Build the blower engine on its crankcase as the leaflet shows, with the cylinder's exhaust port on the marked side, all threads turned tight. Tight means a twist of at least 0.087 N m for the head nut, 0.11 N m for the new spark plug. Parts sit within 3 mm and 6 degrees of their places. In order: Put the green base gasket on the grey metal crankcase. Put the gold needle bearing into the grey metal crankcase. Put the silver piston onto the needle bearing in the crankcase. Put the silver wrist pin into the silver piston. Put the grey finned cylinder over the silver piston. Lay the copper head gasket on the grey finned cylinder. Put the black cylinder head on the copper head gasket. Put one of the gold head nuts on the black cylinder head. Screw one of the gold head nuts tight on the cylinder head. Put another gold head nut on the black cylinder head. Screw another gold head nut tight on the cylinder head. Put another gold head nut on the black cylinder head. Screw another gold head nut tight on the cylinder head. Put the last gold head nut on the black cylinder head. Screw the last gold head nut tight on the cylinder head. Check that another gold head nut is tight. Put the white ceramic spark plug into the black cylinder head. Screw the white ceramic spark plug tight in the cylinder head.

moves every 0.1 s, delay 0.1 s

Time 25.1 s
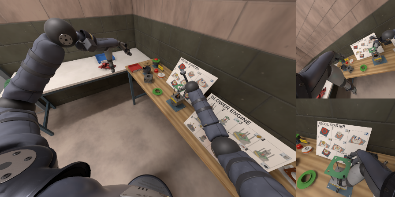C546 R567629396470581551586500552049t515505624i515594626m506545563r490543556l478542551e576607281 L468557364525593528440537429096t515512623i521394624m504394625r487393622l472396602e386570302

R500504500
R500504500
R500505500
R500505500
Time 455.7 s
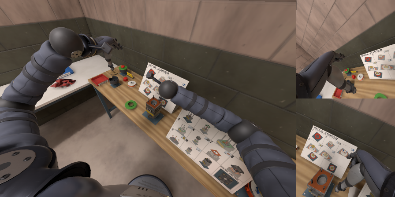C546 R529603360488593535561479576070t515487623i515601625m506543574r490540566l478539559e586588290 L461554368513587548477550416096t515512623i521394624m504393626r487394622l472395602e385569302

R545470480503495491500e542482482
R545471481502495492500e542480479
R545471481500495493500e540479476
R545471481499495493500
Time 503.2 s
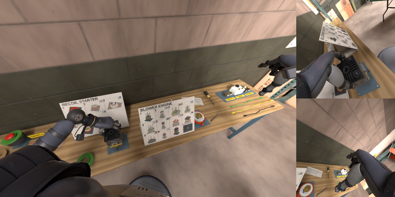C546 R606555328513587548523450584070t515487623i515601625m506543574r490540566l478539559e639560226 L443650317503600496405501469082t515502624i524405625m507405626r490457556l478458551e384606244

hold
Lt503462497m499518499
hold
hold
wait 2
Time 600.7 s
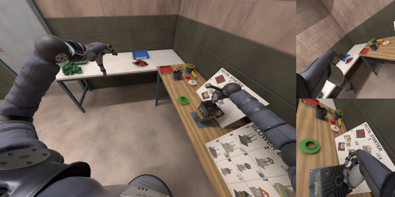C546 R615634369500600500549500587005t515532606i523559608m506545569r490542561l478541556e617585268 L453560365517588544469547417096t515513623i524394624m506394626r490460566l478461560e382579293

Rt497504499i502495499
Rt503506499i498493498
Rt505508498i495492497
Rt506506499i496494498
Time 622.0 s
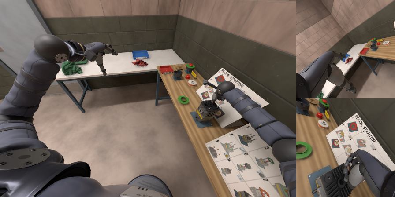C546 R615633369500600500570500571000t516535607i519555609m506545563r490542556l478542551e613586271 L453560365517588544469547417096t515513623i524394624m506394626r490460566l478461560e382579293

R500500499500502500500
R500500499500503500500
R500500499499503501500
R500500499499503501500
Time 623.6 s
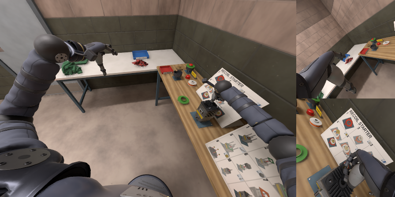C546 R615633369500600500580500560000t517535607i519555609m506545563r490543556l478542551e611586274 L453560365517588544469547417096t515513623i524394624m506394626r490460566l478461560e382579293

hold
hold
hold
Rt503514492i502487491
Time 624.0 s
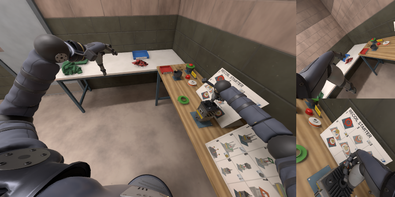C546 R615633369500600500580500560000t517535607i519555609m506545563r490543556l478542551e611586274 L453560365517588544469547417096t515513623i524394624m506394626r490460566l478461560e382579294

Rt501504498i501496498
Rt500499500i500501500
Rt500497500i499502500
Rt500496500i499504500
Rt500496500i499505500m500500501r500500501
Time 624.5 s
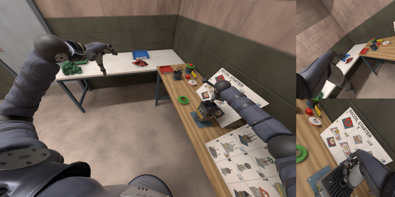C546 R615633369500600500580500560002t517534607i519556609m506545563r490543556l478542551e611586274 L453560365517588544469547417096t515513623i524394624m506394626r490460566l478461560e382579294

Rt500499500i499506500m500499505r500499502l500499501
Ri499505499m500498507r500498506l500498505
Ri500502499m500498508r500499504l500498504
Rt501501500m500500506r500497504l501498506
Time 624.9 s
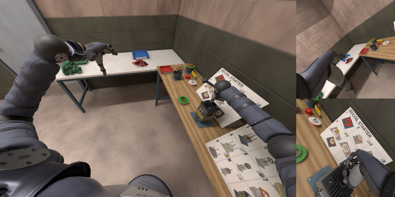C546 R615633369500600500580500560008t517531607i518563608m506544567r490542558l478541552e611586274 L453560365517588544469547417096t515513623i524394624m506394626r490460566l478461560e382579294

Ri500499500m500500504r500499505
Rl501499504
Rm500500502l500500502
Rr500500502
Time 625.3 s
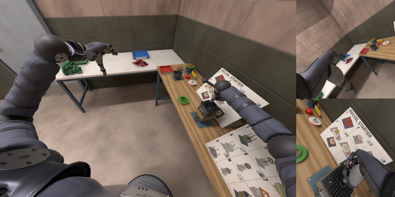C546 R615633369500600500580500560006t518532607i518563608m506543573r490540564l479539558e611586274 L453560365517588544469547417096t515513623i524394624m506394626r490460566l478461560e382579294

R500500499500496500500
R500500500500492500500r500500501
R501500500500489500500
R501500500500488500500
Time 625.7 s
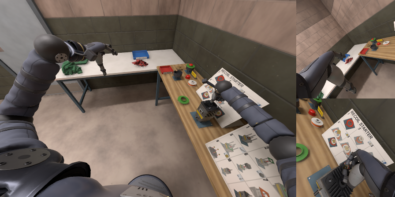C546 R615633369500600500577500564006t518532607i518562608m506543574r490540566l479539559e612586273 L453560365517588544469547417096t515513623i524394624m506394626r490460566l478461560e382579294

R500500500500490500500
R500500500500492500500
hold
hold
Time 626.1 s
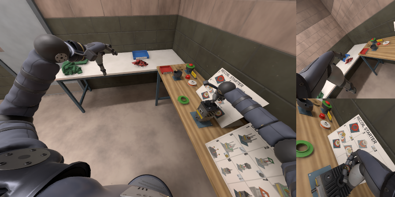C546 R615633369500600500566500575006t518532607i518562608m506543574r490540566l479539559e614586271 L453560365517588544469547417096t515513623i524394624m506394626r490460566l478461560e382579294

Ri500499500
Rt500505500i501495500
hold
Ri501495500
Rt500498499i500495500
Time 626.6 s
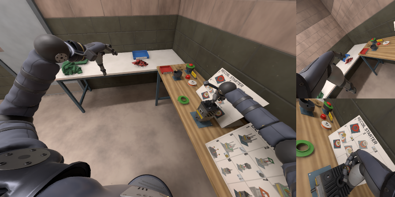C546 R615633369500600500565500576002t518534607i519559608m506543574r490540566l479539559e615586270 L453560365517588544469547417096t515513623i524394624m506394626r490460566l478461560e382579294

Ri500495500
Rt500502498i500497498m500500499
Rt501511494i502492494m500500497r500501498l500500498
Rt502519490i503486489r500500497l501500497
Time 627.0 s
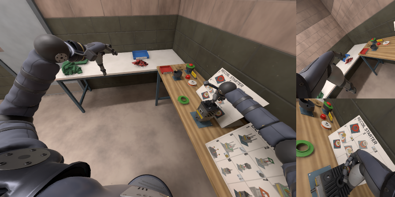C546 R616633369500600500565500576001t518533606i519554608m506543574r490540566l479539559e615586270 L453560365517588544469547417096t515513623i524394624m506394626r490460566l478461560e382579293

Rt502518490i503484489m500500497
Rt502518490m500500497r500500497l501501497
Ri503483488m500500497r500500497
Rm500500497l500500498
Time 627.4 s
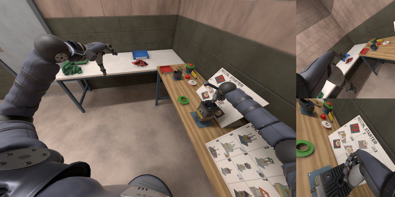C546 R616633369501600500565500576000t518535606i519555608m506543570r490540563l479539556e615586270 L453560365517588544469547417096t515513623i524394624m506394626r490460566l478461560e382579294

R499500500500502501500m500500497r500500497l500500498
R499500500500505501500
R499500500500506500500m500500497r500501497l500501498
R499500500500506500500
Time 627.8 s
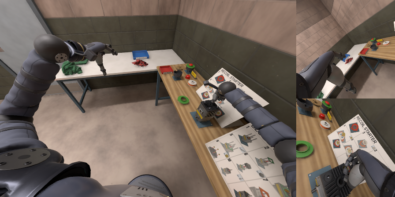C546 R615633369500600500568500573000t517535606i519555608m506544567r490540559l479540554e614586271 L453560365517588544469547417096t515513623i524394624m506394626r490460566l478461560e382579294

R500500499500507500500
R500500499500507500500m500501498r500501498l500501499
R500500499499507500500
R500500499499507500500
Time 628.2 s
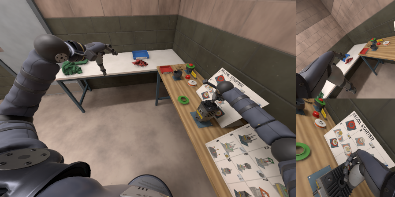C546 R615633369500600501575499566000t516535606i519555608m506544564r490541557l478541552e613586272 L453560365517588544469547417096t515513623i524394624m506394626r490460566l478461560e382579293

R500500499500507500500t504518489m500501499r499501499l500501499
R500500499500507500500
R500500499500506500500
R500500500500504500500
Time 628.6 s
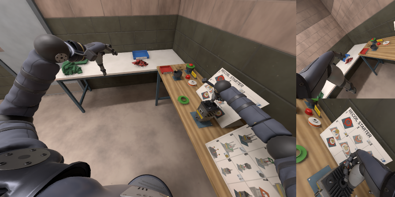C546 R615633369500600500581500558000t516535606i519556608m506545563r490542556l478542551e611586274 L453560365517588544469547417096t515513623i524394624m506394626r490460566l478461560e382579294

R500500500500503500500
hold
R500500500499502500500
R500500500500503500500
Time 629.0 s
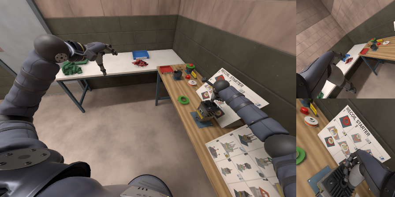C546 R615633369500600500584500555000t516535606i519556608m506545563r489542556l478542551e610586275 L453560365517588544469547417096t515513623i524394624m506394626r490460566l478461560e382579294

R500500500500503500500
R500500500500503500500
hold
R500500500500502500500
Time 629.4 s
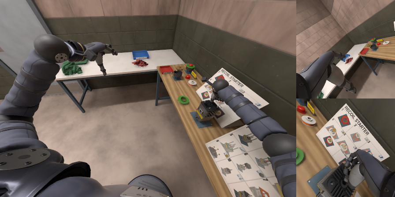C546 R615633369500600500586500551000t515535606i519556608m506545563r489542556l478542551e609586276 L453560365517588544469547417096t515513623i524394624m506394626r490460566l478461560e382579294

R500500500500503500500
R500500500500503500500
R500500500500503500500
hold
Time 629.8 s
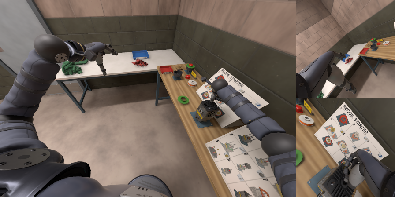C546 R615633369500600500588499548000t515535606i519556608m506545563r489542556l478542551e608586276 L453560365517588544469547417096t515513623i524394624m506394626r490460566l478461560e382579294

R500500500500502500500
R500500500500503500500
R500500500499503500500t506518489r500501500
R500500500499503500500
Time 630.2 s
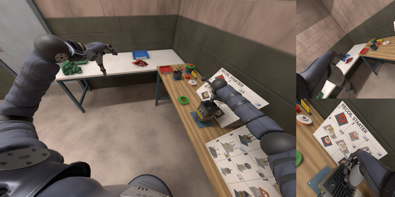C546 R615633369500600500589499545000t515535606i519556608m506545563r489542556l478542551e608586277 L453560365517588544469547417096t515513623i524394624m506394626r490460566l478461560e382579294

hold
R500500500500502500500
R500500500500503500500
R500500501500503500500
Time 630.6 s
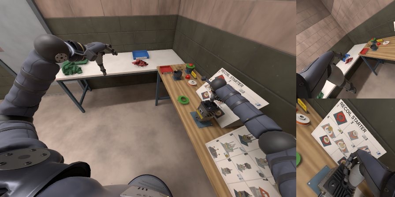C546 R615633369500600500591500543000t516535606i519556608m506545563r490543556l478542551e607586278 L453560365517588544469547417096t515513623i524394624m506394626r490460566l478461560e382579294

R500500501500503500500
hold
R500500501500502500500
Rt507519488i504483488e500496502
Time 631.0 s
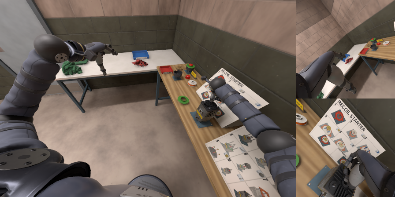C546 R615633369500600500592500539000t515535607i519555608m506545563r490543556l478542551e606586279 L453560365517588544469547417096t515513623i524394624m506394626r490460566l478461560e382579294

hold
hold
R500500500
hold
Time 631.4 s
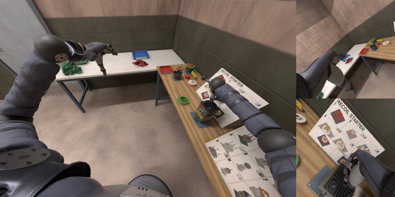C546 R615633369500600500593500538000t516535607i519555608m506545563r490543556l478542551e606585279 L453560365517588544469547417096t515513623i524394624m506394626r490460566l478461560e382579294

hold
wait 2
Rt503511494i502490494
Rt500501500i500499500
Rt500499500i500501500
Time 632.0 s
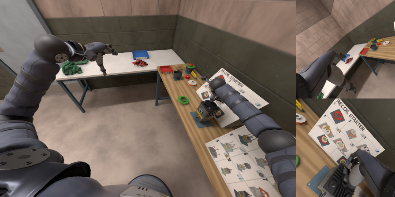C546 R615633368500600500593500538000t517535607i519555608m506545563r490543556l478542551e606585279 L453560365517588544469547417096t515513623i524394624m506394626r490460566l478461560e382579294

Rt500497501i500503500
Rt501496500i500504500
Rt501495501i500504500
Rt500497500i499503500m500500501
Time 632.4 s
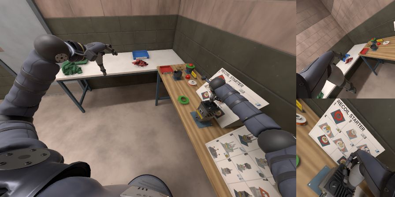C546 R615633368500600500593500538006t517531607i519559608m506545563r490543556l478542551e606585279 L453560365517588544469547417096t515513623i524394624m506394626r490460566l478461560e382579293

Rt500501499i499503499m500499505r500500503l500500503
Rm500499506r500499504l500499504
R500500500m500500506r500498507l501497506
Rm500500506r500499504l501498503
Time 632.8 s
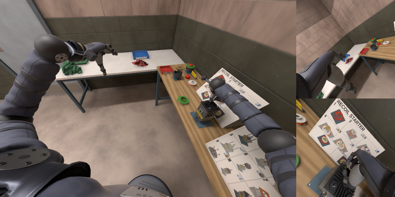C546 R615633369500600500593500538007t517531606i518562608m506544568r490542559l478542554e606585279 L453560365517588544469547417096t515513623i524394624m506394626r490460566l478461560e382579294

Rm500500502r500500503l500500502
Rm500500502r500500502l500500502
R500495500t500497500i499503500m500500502r500500502
R500486500500499500500r500500502
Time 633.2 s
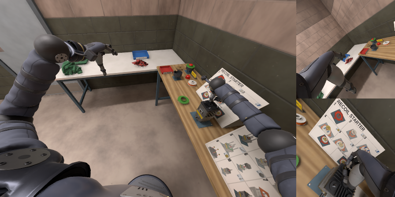C546 R615633369500600500593500538007t517531606i518563608m506544571r490541564l478540557e606585279 L453560365517588544469547417096t515513623i524394624m506394626r490460566l478461560e382579294

R500477499501497500500r500500502l501500501
R500471498501495499500i500501500m500499501r500499501
R500465496502491497500r500499501
R500459493503484495500l500499501
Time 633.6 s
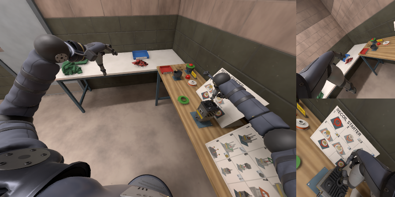C546 R615622368502600501590498544011t517528606i517566608m507544574r490541566l479540559e609583278 L453560365517588544469547417096t515513623i524394624m506394626r490460566l478461560e382579293

R500456489504479494500e527485478
R501456484504477493500
R502462477504476493500
R503469469504476493500
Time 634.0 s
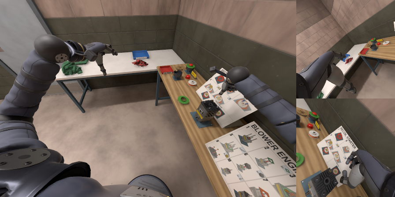C546 R616604363511599509571486569011t517528606i518566608m507543574r490540566l478539560e620577269 L453560365517588544469547417096t515513623i524394624m506394626r490460566l478461560e382579293

R504477461505477493500
R505484454505476493500
R505488451504477494500
R505490453503480495500
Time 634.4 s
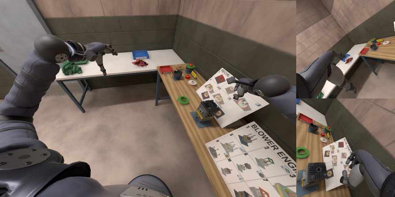C546 R618594345517596522540473588011t517528606i518566608m507543574r490540566l478539560e633573246 L453560365517588544469547417096t515513623i524394624m506394626r490460566l478461560e382579293

R504493461503483495500
R502495473502487497500
R501497484501492499500
R501499494
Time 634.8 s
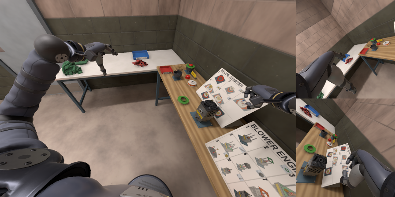C546 R619591331517594529517468593011t517528606i518566608m507543574r490540566l478539560e639566222 L453560365517588544469547417096t515513623i524394624m506394626r490460566l478461560e382579294

R501500499
hold
R500500500500500500500
R500500500 B500500501
B500500507
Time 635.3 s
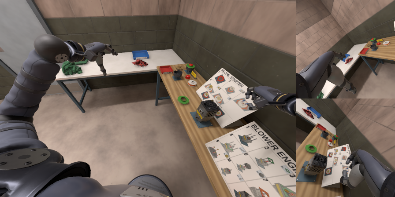C546 R619590330517594530515468593011t517528606i518566608m507543574r490540566l478539560e639564218 L453560365517588544469547417096t515513623i524394624m506394626r490460566l478461560e382579293

B500500517
B500500527
R498500501 L498500500 B500500536
B500500543
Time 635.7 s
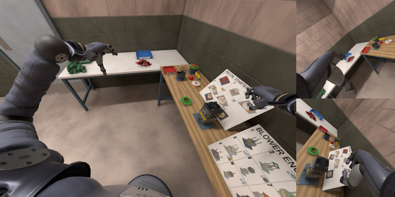C546 R619591330517594530515467593011t517528606i518566608m507543574r490540566l478539560e638564219 L453560365516588544469547417096t515513623i524394624m506394626r490460566l478461560e382579294

B500500551
L499500500 B500500558
R500499500 B500500564
R499499501 L499500499 B500500569
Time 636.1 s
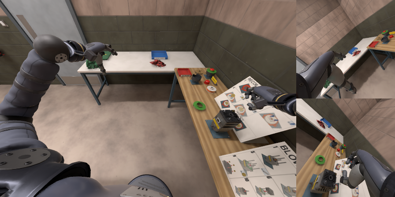C546 R619591330517594530515468593011t517528606i518566608m507543574r490540566l478539560e639564219 L452560365517588544469547417096t515513623i524394624m506394626r490460566l478461560e382579293

B500500573
L499500500 B500500576
L499500500 B500500579
B500500580
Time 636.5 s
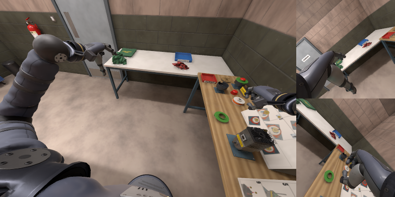C546 R619591330517594530515468593011t517528606i518566608m507543574r490540566l478539560e639565219 L452560365517588544469547417096t515513623i524394624m506394626r490460566l478461560e382579293

B500500581
B500500580
B500500578
B500500574
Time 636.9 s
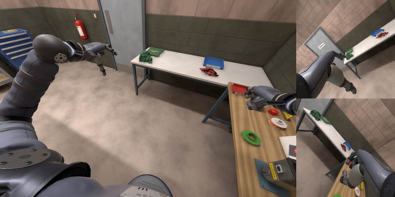C546 R619591330517594530515468593011t517528606i518566608m507543574r490540566l478539560e639565219 L452560365517588544469547417096t515513623i524394624m506394626r490460566l478461560e382579293

B500500570
B500500565
B500500559
B500500552
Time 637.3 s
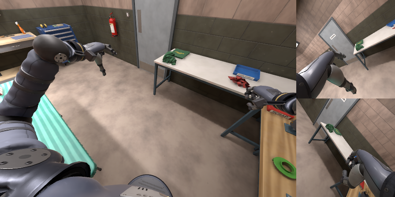C546 R619591330517594530515468593011t517528606i518566608m507543574r490540566l478539560e639565219 L452560365517588544469547417096t515513623i524394624m506394626r490460566l478461560e382579293

R501500499 B500500545
L501500500 B500500537
B500500528
R501500499 B500500519
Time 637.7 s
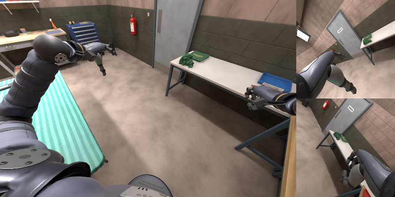C546 R619590330517594530515468593011t517528606i518566608m507543574r490540566l478539560e639564219 L452560365517588544469547417096t515513623i524394624m506394626r490460566l478461560e382579293

L502499500 B500500510
R501500499 B496500503
B486500499
B471500499
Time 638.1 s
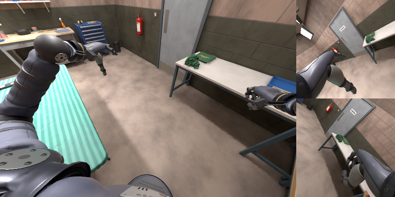C546 R619591330517594530515468593011t517528606i518566608m507543574r490540566l478539560e639564218 L453560365517588544469547417096t515513623i524394624m506394626r490460566l478461560e382579293

B458500499
B448500500
B443500500
B443500500
